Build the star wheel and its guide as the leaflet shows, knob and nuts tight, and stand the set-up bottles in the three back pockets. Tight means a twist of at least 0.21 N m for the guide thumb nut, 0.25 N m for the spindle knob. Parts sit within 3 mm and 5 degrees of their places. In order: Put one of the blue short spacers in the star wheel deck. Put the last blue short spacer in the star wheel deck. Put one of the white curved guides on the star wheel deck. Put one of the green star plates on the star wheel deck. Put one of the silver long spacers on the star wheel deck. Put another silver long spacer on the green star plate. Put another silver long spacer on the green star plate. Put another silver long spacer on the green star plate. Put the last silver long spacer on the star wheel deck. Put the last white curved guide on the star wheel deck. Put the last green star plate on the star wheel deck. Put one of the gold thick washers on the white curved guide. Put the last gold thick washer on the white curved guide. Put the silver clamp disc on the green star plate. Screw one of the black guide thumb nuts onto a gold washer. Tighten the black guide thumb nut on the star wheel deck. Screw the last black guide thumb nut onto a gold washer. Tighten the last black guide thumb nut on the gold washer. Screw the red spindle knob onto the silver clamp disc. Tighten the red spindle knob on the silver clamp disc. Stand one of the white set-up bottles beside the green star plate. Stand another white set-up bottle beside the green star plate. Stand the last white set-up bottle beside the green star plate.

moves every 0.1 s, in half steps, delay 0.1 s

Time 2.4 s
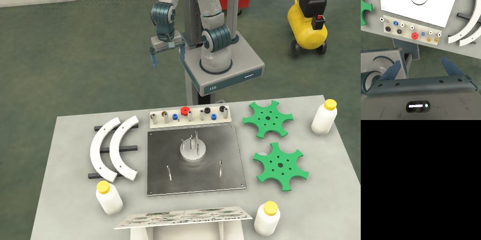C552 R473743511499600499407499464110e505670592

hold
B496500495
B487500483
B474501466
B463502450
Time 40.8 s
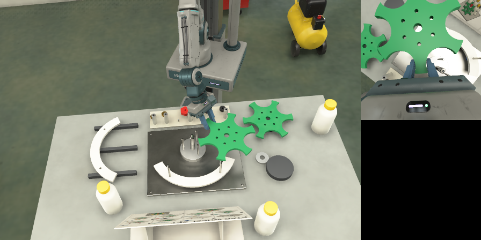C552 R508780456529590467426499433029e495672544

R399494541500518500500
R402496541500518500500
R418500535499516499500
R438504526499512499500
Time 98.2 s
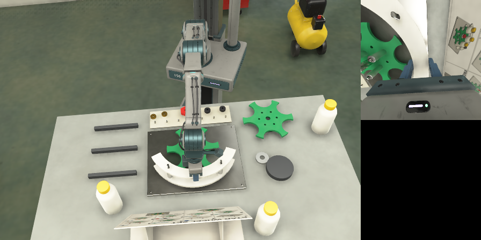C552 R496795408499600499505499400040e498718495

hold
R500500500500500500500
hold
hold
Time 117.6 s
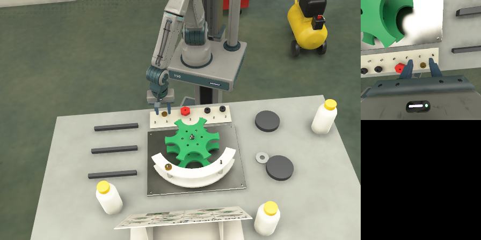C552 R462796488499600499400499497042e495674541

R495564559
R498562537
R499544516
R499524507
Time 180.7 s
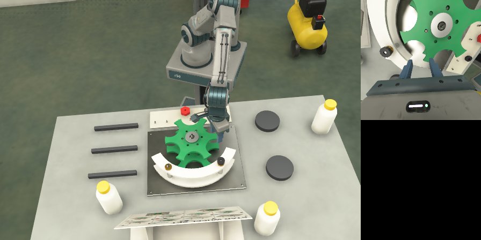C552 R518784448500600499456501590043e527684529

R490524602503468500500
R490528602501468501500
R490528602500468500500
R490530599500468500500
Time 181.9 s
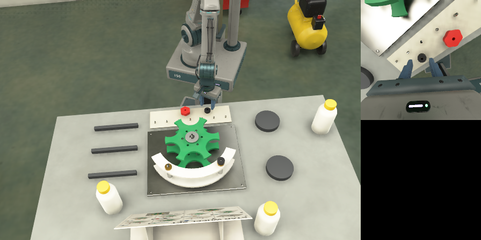C552 R512807502500600500413500549043e517672546

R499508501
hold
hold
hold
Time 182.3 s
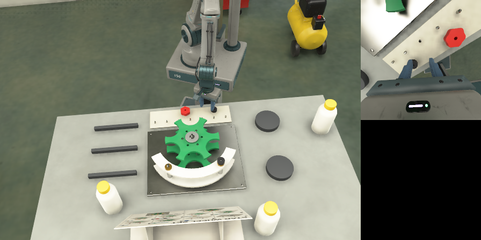C552 R512810503500600500412500548043e517673544

hold
R525490502500490500500
R548482505500482500500
R558480506500478500500
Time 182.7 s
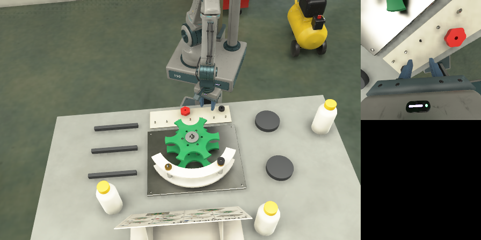C552 R516809504500600500410500544043e518672547

R554486505500480500500
R535496504499486499500
R517504503
R506504500500498500500
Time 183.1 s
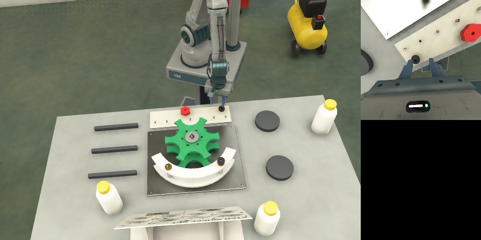C552 R525807505500600499406500533043e520672549

hold
hold
hold
hold
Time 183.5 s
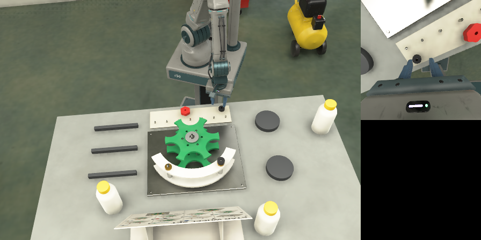C552 R526807505500600499405500532043e521672549

hold
R513506501
R523512503
R520514503
R510512501
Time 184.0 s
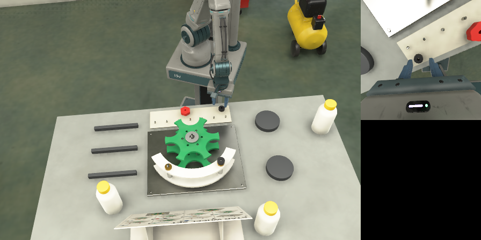C552 R529809505500600499405500532043e523673547

R501508501
hold
hold
hold
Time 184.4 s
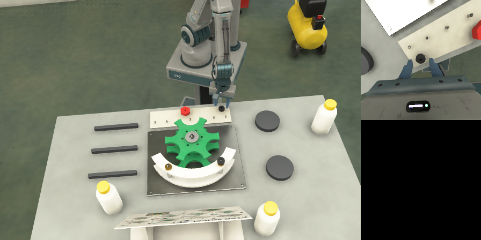C552 R529810505500600499405500532043e523674546

hold
R500514500
R500528500
R500530500
R500522500
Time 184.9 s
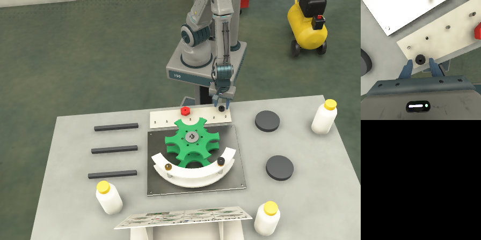C552 R529813505500600499405500533043e524675543

R500516500
R500510500
R499504499
hold
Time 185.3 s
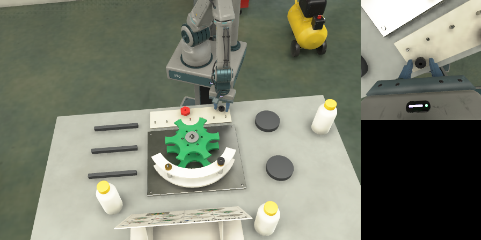C552 R529817505500600500405500532043e525677540

R500500500
R500500500500500500460
R500500500500500500460
R500500500500500500468
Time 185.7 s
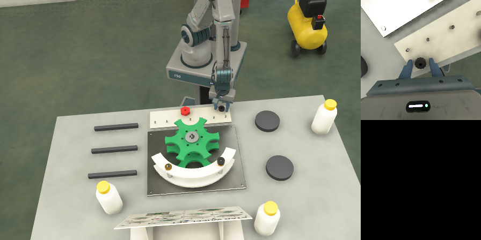C552 R529817505500600499405500532032e525677539

hold
hold
hold
R500472500
R499444499
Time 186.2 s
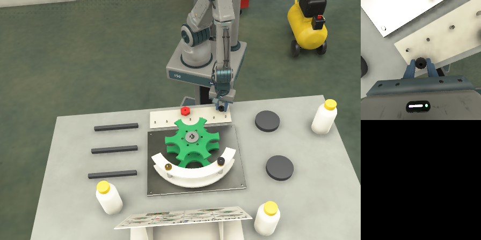C552 R529817505500600500405500532028e525677539

R490422487500494500500
R478414471500488500500
R467418451500482500500
R458430437500476500500e478492514
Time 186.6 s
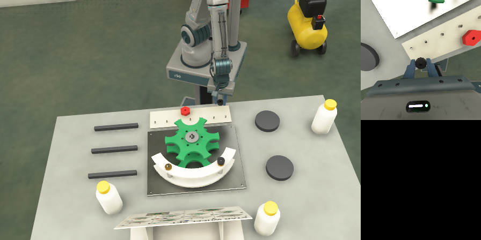C552 R525798499500600499403501525028e517670554

R451444427501470501500
R449454420501468501500
R445462419500468500500
R444466417500468500500
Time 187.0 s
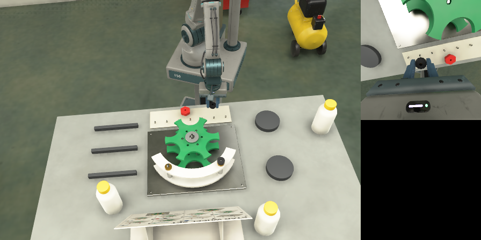C552 R516788485500600500400500505028e515670551

R445470416499466501500
R444474415499466501500
R442478416499466499500
R442478416499466499500
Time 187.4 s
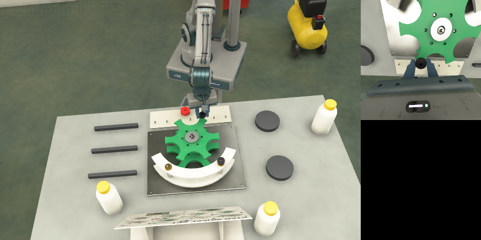C552 R502781464500600500403500477028e512675538

R442480413499466501500
R444482412499466501500
R442484413500466500500
R441484415500466500500
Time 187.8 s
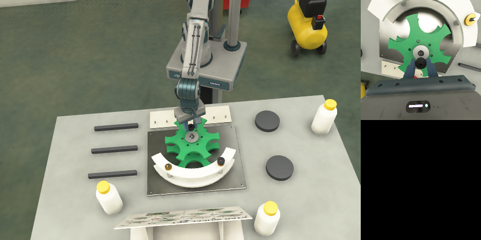C552 R492778448500600500410500456028e508680528

R441486415497466500500e471550435
R442490413497466500500
R442494413500466500500
R444500415500466500500
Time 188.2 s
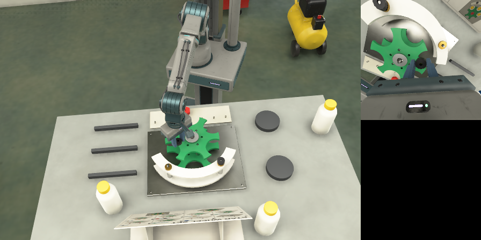C552 R479775430500600500425500434028e501692514

R452512429497472500500
R464520445497478500500
R480520469
R493516487500496500500
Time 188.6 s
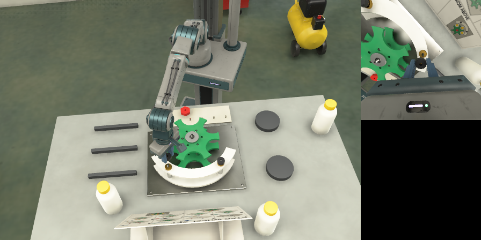C552 R470778416500600500439500421028e492707502

R500508497
hold
hold
hold
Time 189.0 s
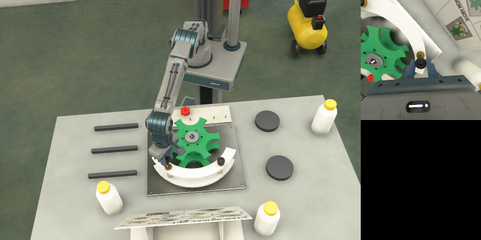C552 R469779415500600500439500421028e491710500

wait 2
R501520501
R501536501
R500536500
R500526500
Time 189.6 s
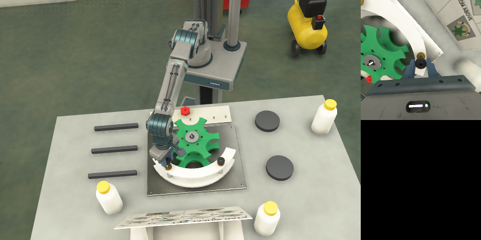C552 R470784415500600500439500421028e491711499

R500518500
R500514500
hold
hold
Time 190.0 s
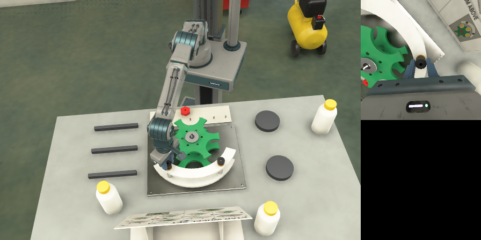C552 R470788415500600500439500421028e491712499

hold
R497500500499544501500
R497500500500588500500
R497500500500606500500
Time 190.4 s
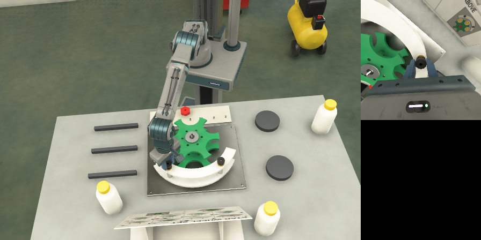C552 R470788415500600500424500436028e492712499

R499500499500606500500
R499500499500606500500e527508495
R500500500500606500500
R500500500500606500500
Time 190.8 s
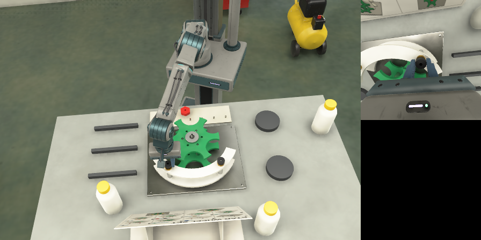C552 R470788415500600500400500508028e496713498

R500500500500606500500
R499500499500608500500
R499500499500608500500
R499500499500606500500
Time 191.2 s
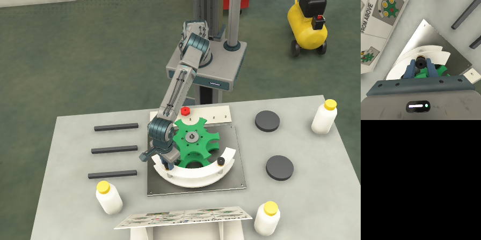C552 R470788415500600499444500583028e501715496

R500500500500606500500
R500500500500606500500
R500500500500606500500
R499498499500608500500e518516493
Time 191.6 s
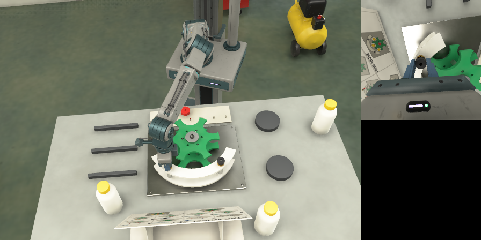C552 R469788415500600499519501598028e504716496

R499498499500608500500
R499498499500606500500
R500498497500606500500
R500498497500606500500
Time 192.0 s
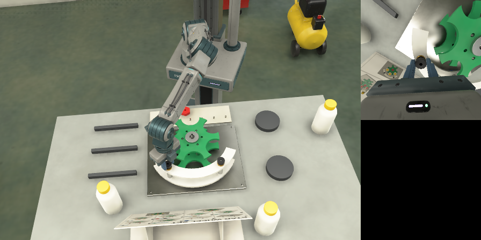C552 R470788415500600499577501563028e507719495

R500498497500606500500
R500498497500606500500
R500500497500600500515
R499498496500564500510
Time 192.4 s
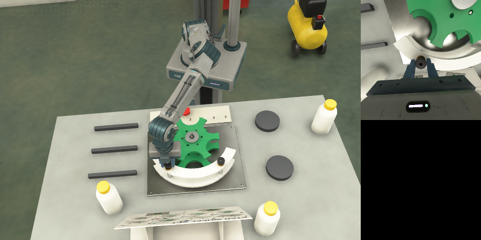C552 R470788415500600500600500490029e509721494

R499500499
hold
R500500503500492500500e506502500
R500498500500454500500e501498501
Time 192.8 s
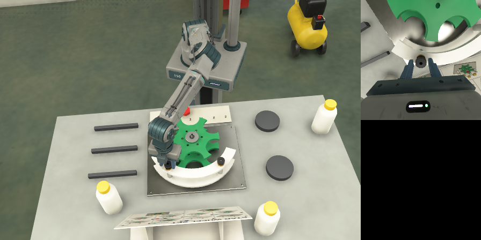C552 R470788415500600500596500472038e509722493

R500498500500414500500
R499498501499394499500
R499500501500390500500
R500500500500390500500
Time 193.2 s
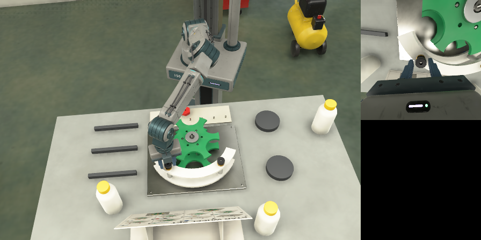C552 R470788415500600500590500543038e507719494

R500500500500390500500
R499500501500388500500e490492504
R499498501500388500500
R501498499500390500500
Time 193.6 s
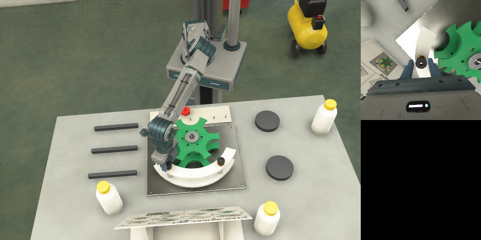C552 R470788415500600500530500596038e505717495

R500498500500390500500
R499500501500390500500
R500500500500390500500
R500500500500390500500
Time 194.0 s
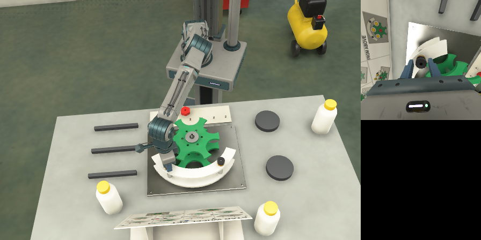C552 R469788415500600500451500587038e501715496

R500500500500390500500e487494504
R499500501500390500500
R500500500500388500500
R500500500500388500500
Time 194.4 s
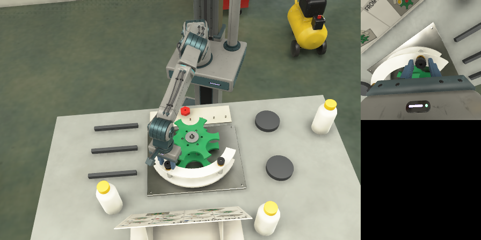C552 R470788415500600500406500533038e498714497

R500500500500390500500
R500500500500390500500
R499500501500390500500
R499500501500390500500e486496503
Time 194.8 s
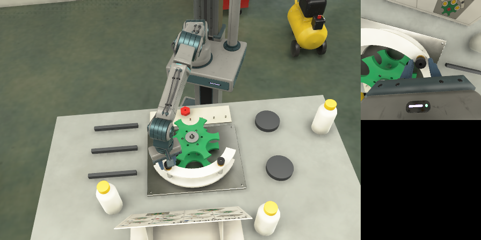C552 R469788415500600500417500445038e493712499

R500498500500390500500
R501498499500390500500
R500500500500390500500
R499500501500390500500
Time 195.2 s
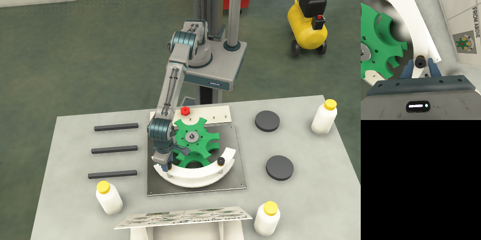C552 R469788415500600500473500404038e490712499

R500500500499390499500
R500500500499390499500
R500500500500388500500
R500500500500388500500e486502503
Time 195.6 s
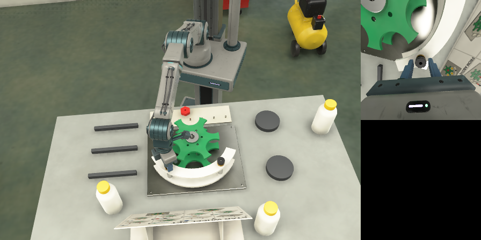C552 R469788415500600500561500421038e484711500

R500500500500398500500
R500500500500436500500
R500500500500476500500
hold
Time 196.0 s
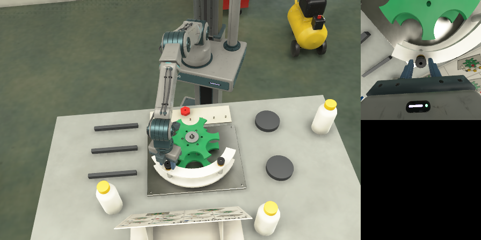C552 R469788415500600500591500459038e483712501

R500500500
R500500500500500500461
hold
hold
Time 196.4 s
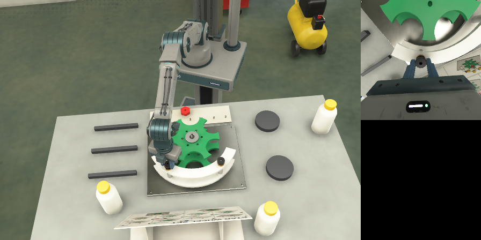C552 R469788415500600500591500459028e482712500

hold
R499500501500508500500
R499500501500546500500
R499500501500588500500
R500500500500608500500
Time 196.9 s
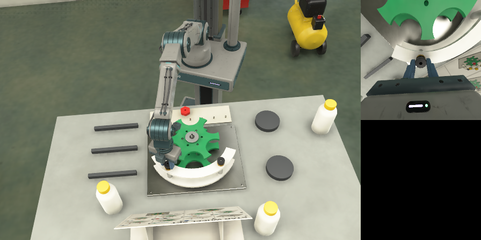C552 R469788415500600500580500439028e484712500

R500500500500610500500
R500500500500610500500
R500500500500610500500
R501500499500610500500
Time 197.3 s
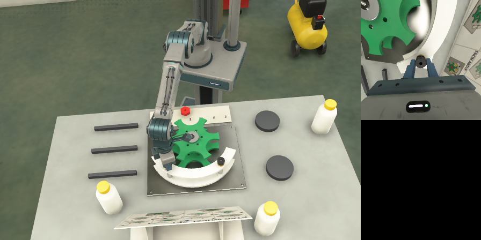C552 R469788415500600500510499401028e488711500

R501500499500610500500e527504493
R500500497500610500500
R500500497500612500500
R500500497500612500500
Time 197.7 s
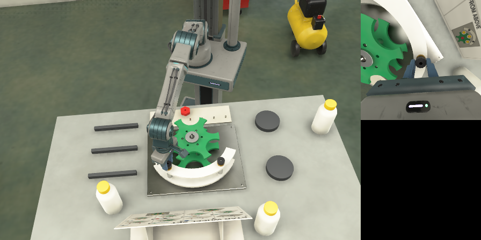C552 R469788415500600499435500424028e493712499

R500500497500610500500
R499500496500610500500
R499500496500610500500
R499500496500610500500
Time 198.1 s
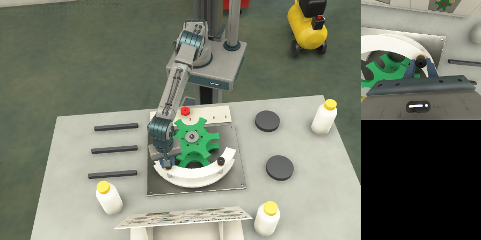C552 R470788416500600500400500496028e496713498

R499500496500610500500
R499500496500612500500e521512493
R499498496500612500500
R497498497499610501500
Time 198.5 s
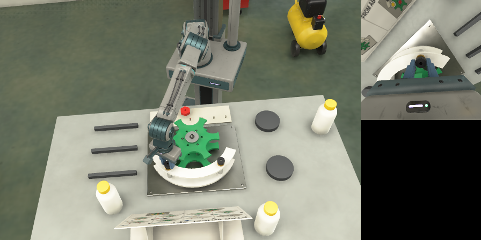C552 R470788415500600500422500563028e499714497

R497498497499610501500
R497498497500610500500
R497498497500610500500
R496498499500610500500
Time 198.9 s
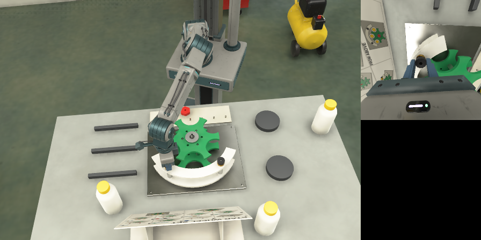C552 R470788415500600500493500600028e503716496

R496498499501612501500e521518493
R496498499501612501500
R497498500501610501500
R497498500500610500500
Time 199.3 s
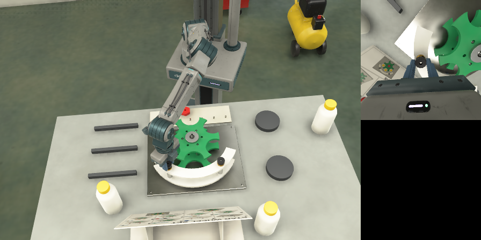C552 R470788415500600500575500566028e507719494

R497500500500610500500
R497500500501612501500
R499500501501604501515
R499498501500566500510
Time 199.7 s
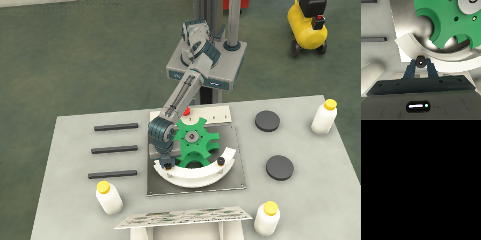C552 R470788415500600499600500500028e509721493

R500500500
R500500500
R500500500500492500500
R500500500500454500500
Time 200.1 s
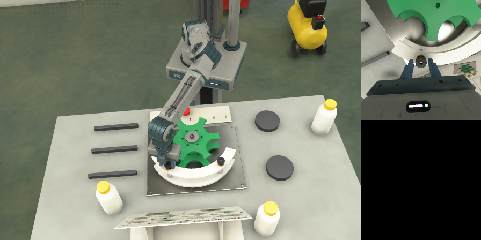C552 R469788415500600499596500471038e510722493

R500500500500414500500e493496502
R500500500500394500500
R499500501500390500500
R499500501500388500500
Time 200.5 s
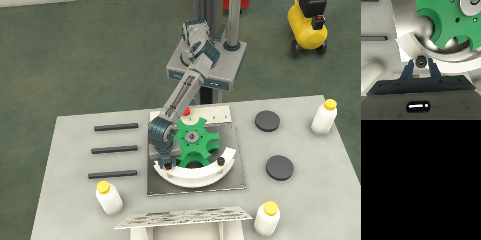C552 R470788415500600500594500533038e507720494

R500498500500388500500
R503500500500390500500
R500500500500390500500e490492504
R499500501500390500500
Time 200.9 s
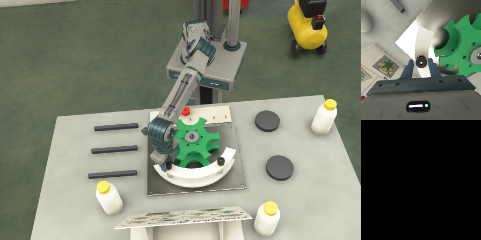C552 R470788415500600500549500587038e505718495

R499500501500390500500
R499500501500390500500
R500498500500390500500
R500498500500390500500
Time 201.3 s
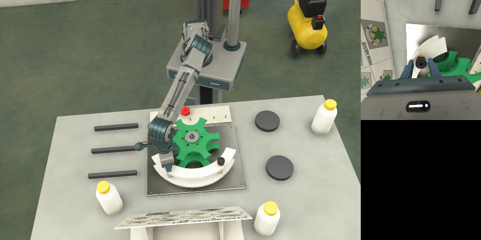C552 R469788415500600500460500592038e501715496

R500500500500388500500
R500500500500388500500e487494504
R500500500500390500500
R500500500500390500500
